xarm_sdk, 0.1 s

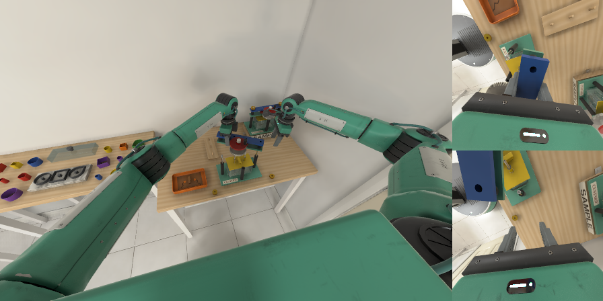R 610 -395 1040, 3 11 -99, 97 -24 0, 50. L 660 -163 1043, -3 -4 -100, 88 -48 0, 36. Base. Camera 133 -22 1585, 64 -16 -75, -24 -97 0
right.set_servo_cartesian([609.9, -394.9, 1039.7, -179.9, -6.6, 75.9])
right.set_gripper_position(390)
left.set_servo_cartesian([659.5, -163.1, 1043.0, -179.7, 3.0, 61.6])
left.set_gripper_position(276)
base.move(0.0, 0.0, 0.0)

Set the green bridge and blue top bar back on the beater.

right.set_servo_cartesian([590.4, -408.8, 1030.2, -179.9, -1.2, 55.2])
left.set_servo_cartesian([657.5, -162.4, 1042.8, -179.3, 3.6, 64.5])
left.set_gripper_position(199)
base.move(0.1, 0.0, 0.0)
